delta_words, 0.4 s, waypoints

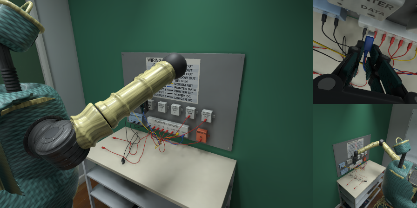R -99 486 1240, 12 97 19, 85 0 -53, 15. Camera 766, -1 34 94, 100 2 0

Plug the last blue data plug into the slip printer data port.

R away 1 tipaway 0 close 15
